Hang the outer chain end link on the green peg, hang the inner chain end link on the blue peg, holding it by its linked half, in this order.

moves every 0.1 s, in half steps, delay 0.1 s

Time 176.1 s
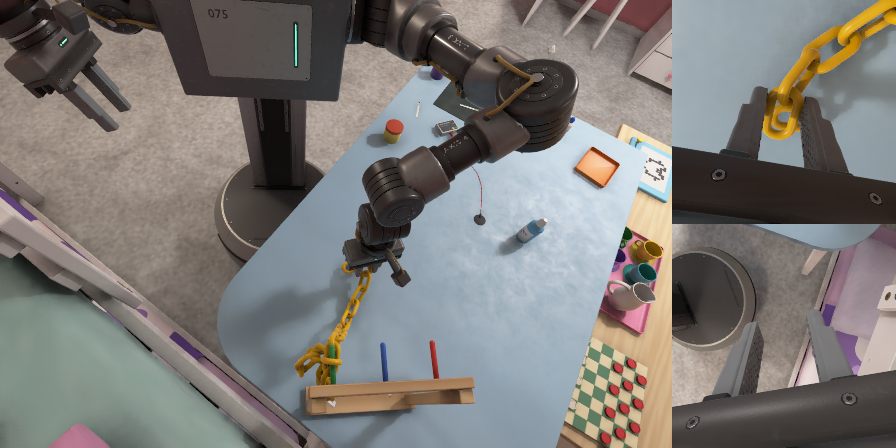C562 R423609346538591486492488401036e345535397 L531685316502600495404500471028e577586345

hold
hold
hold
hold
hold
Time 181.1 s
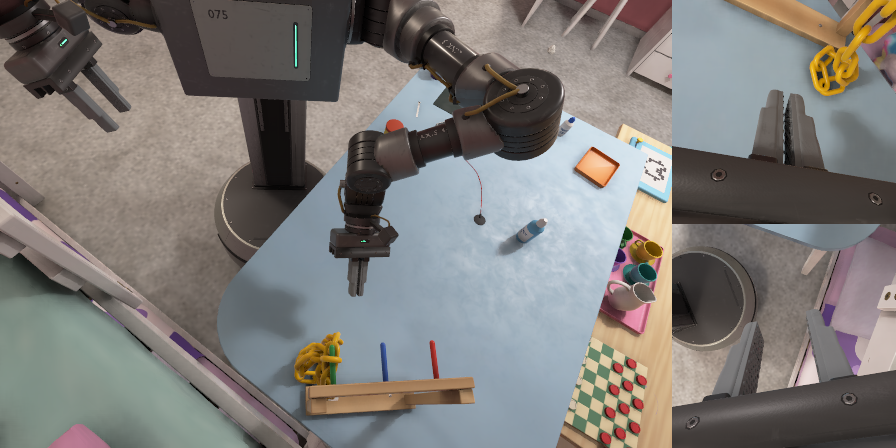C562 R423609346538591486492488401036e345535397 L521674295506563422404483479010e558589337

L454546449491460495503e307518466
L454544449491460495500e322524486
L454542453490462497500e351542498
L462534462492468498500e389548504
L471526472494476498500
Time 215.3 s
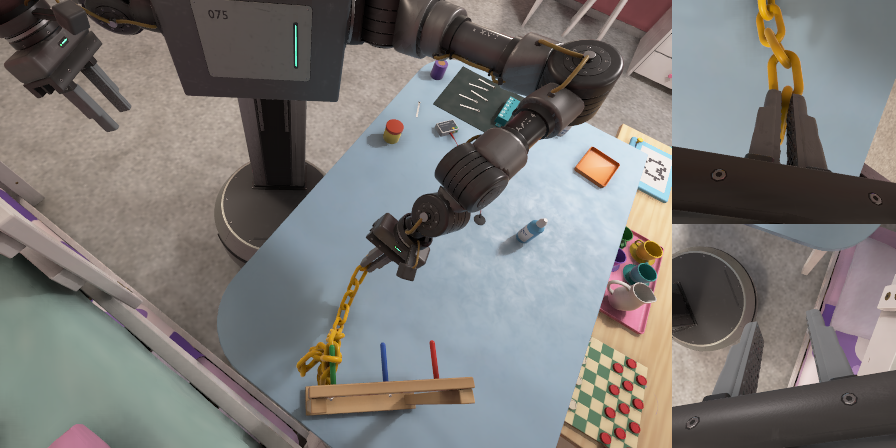C562 R423609346538591486492488401036e345535397 L529670313461591491422472556007e598586361

L495470484492532479500
L495468482490530478500
L495468482488530477500
L495470482488530477500
L495470482488530477500
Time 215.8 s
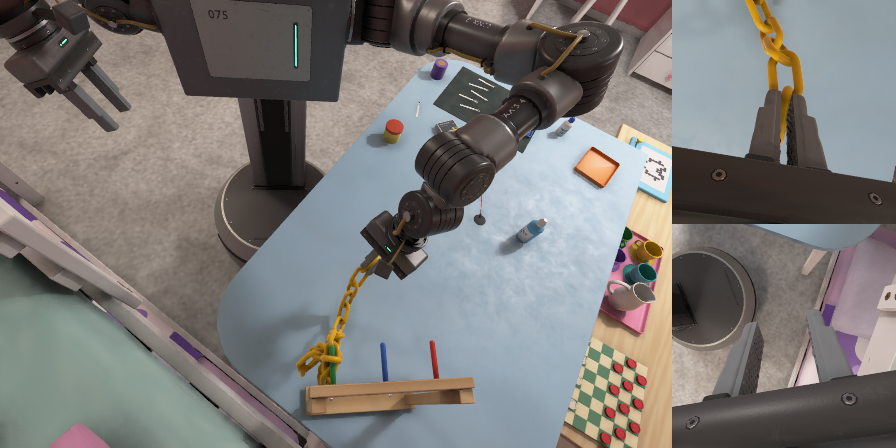C562 R423609346538591486492488401036e345535396 L528662309476597492437491577007e586575355

L495470477488530477500
L494468475488528477500e446452486
L492466472489528475500
L494466473487528475500
L493468470487528475500
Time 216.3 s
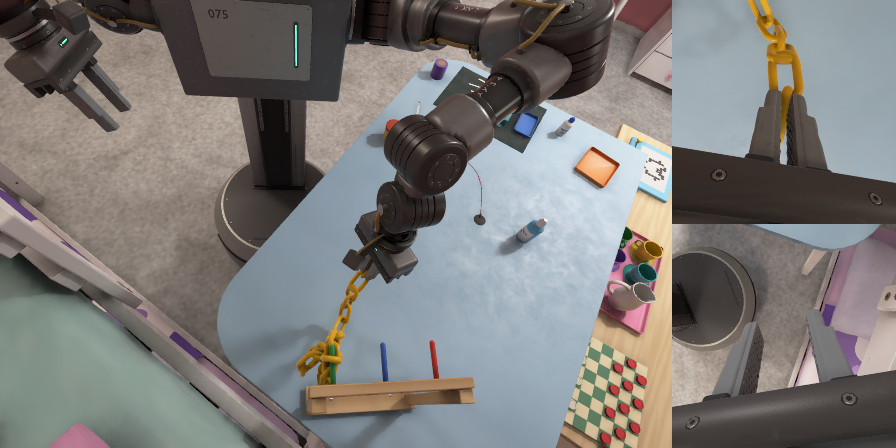C562 R423609346538591486492488401036e345535396 L526654303493599487459509591007e573564352

L493468468485526474500
L493464464488526473500
L491458457488524473500
L490456448488522471500
L488454439490522472500
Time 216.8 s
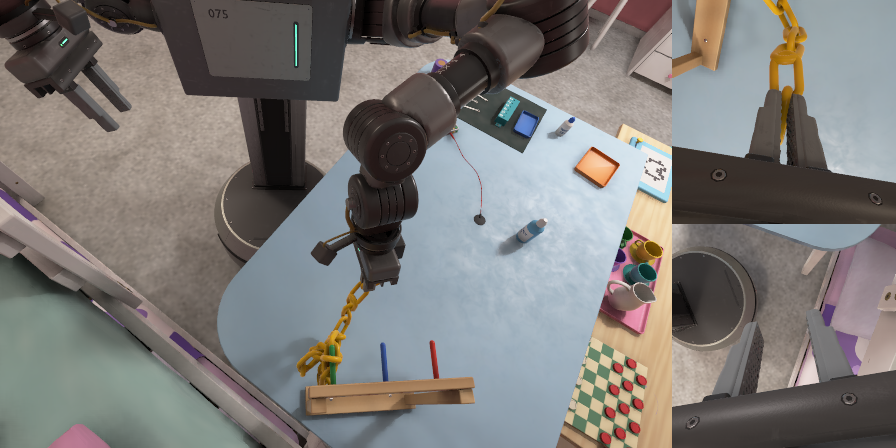C562 R423609346538591486492488401036e345535396 L525645293511596475484526595007e557556350

L488450429495518471500
L489450418498512474500
L491458425502506480500
L493472443502502486500
L497486470
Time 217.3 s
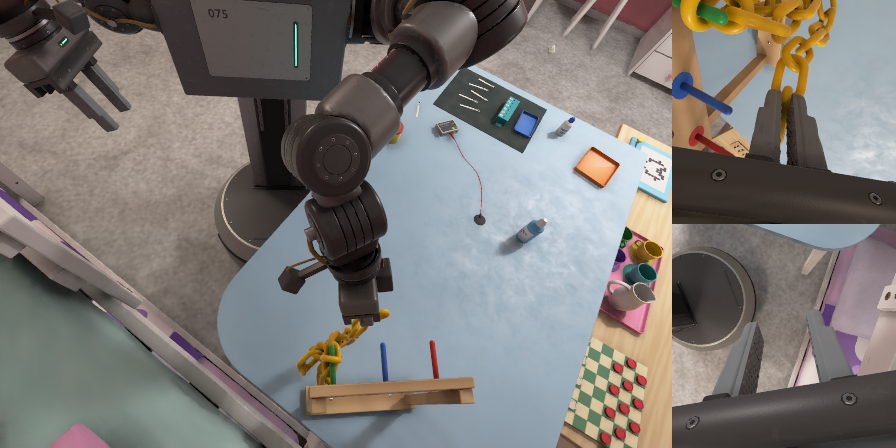C562 R423609346538591486492488401036e345535396 L522634275528592472502529596007e533556346

hold
L502498501
hold
hold
hold
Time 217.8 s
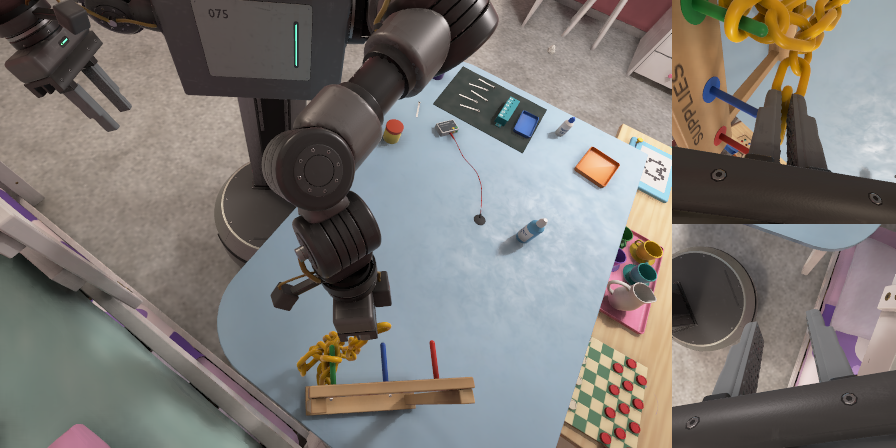C562 R423609346538591486492488401036e345535396 L522633273530591472502529596007e531557346

hold
hold
hold
hold
hold
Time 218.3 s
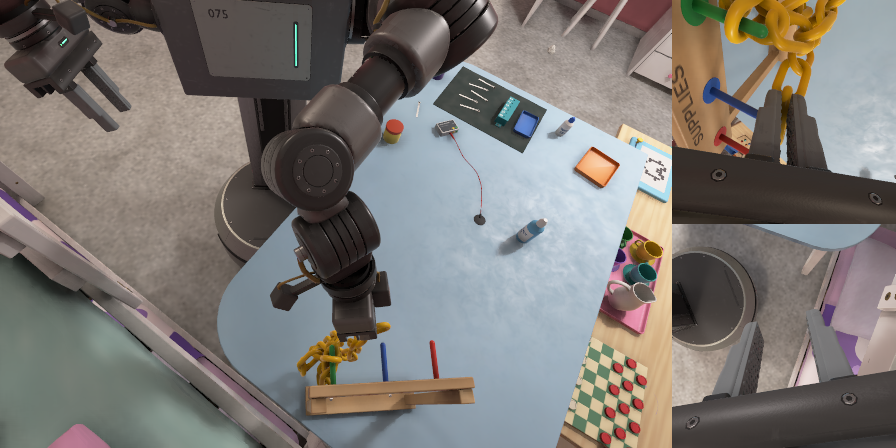C562 R423609346538591486492488401036e345535396 L522633273530591472502529596007e531557346

hold
hold
hold
hold
hold
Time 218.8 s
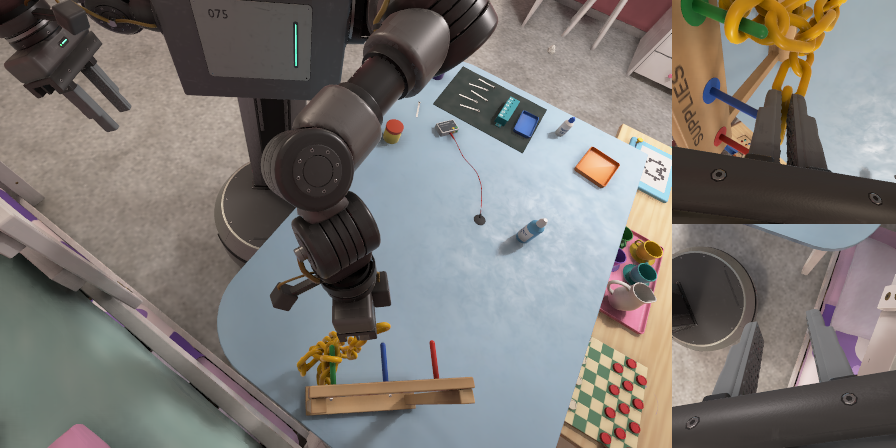C562 R423609346538591486492488401036e345535396 L522633273530591472502529596007e531557346

hold
hold
hold
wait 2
L501502509504492506500
L504504520510486509500
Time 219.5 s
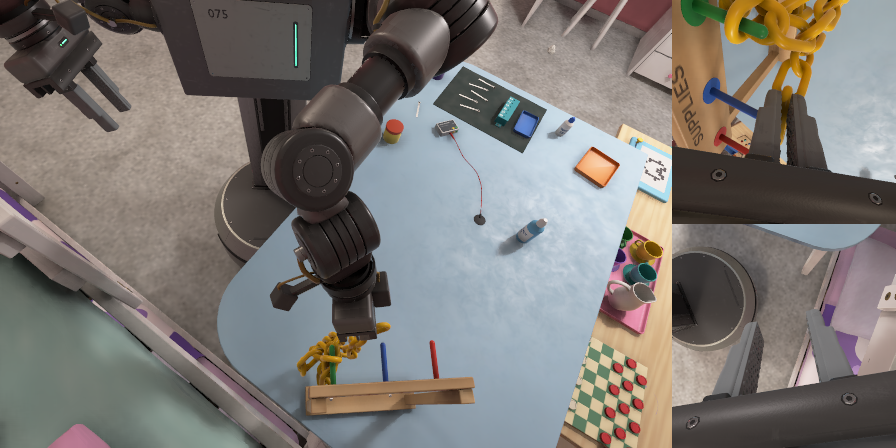C562 R423609346538591486492488401036e345535396 L521633273529592473500528596007e531557345

L507506532512478514500
L507508536513474517500
L508508539515470520500
L507508538517470520500
L508508539517470520500e528500503
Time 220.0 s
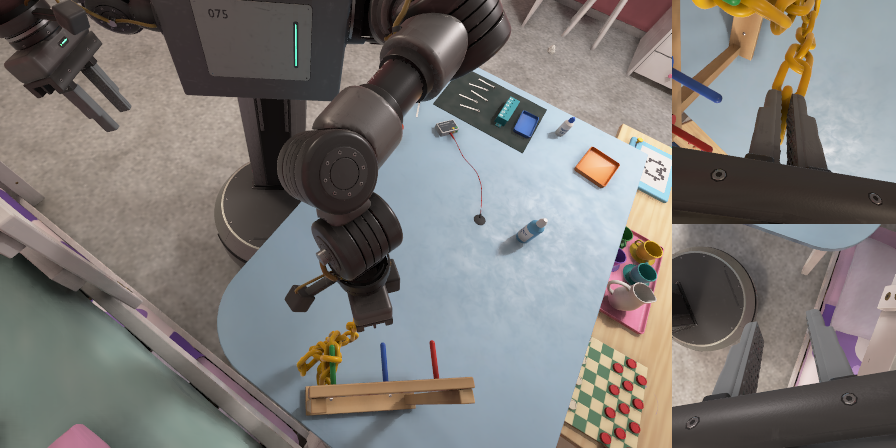C562 R423609346538591486492488401036e345535396 L523635282519598490475515596007e537558345

L506510540517470520500e530496506
L508510539517470520500e537500504
L511512537517470520500e546508502
L514516536517472520500e551510504
L515518537515472520500e555508505
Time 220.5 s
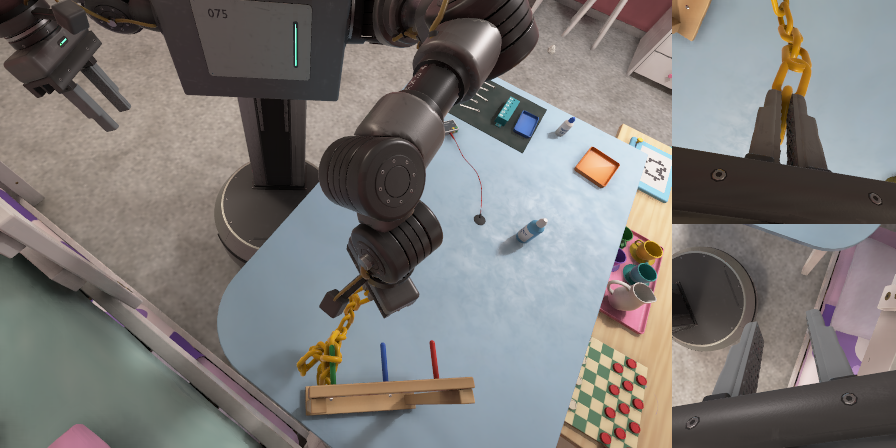C562 R423609346538591486492488401036e345535396 L525638292502600507450496587007e547559346

L515520537515472520500e561514505
L518522535515470520500e568522505
L520526534517470520500
L522530535517470520500
L523530533517472520500
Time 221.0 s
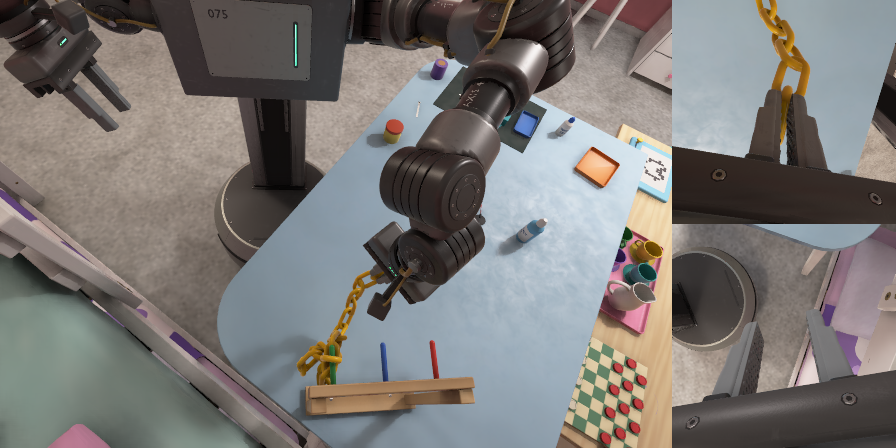C562 R423609346538591486492488401036e345535396 L530644300483597518432475569007e564565347

L523530533515472520500
L524528531515472520500
L524530531517470520500
L520530528517470520500
L518532523515472520500
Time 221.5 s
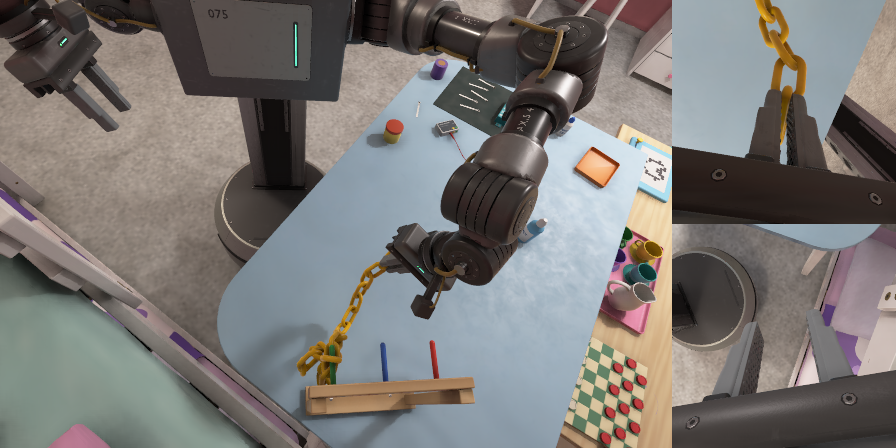C562 R423609346538591486492488401036e345535396 L535651307463590523424456548007e579574351

L515538520511476518500
L513548517505480518500
L510566509497488516500
L503584499489494513500
L495588490486498510500
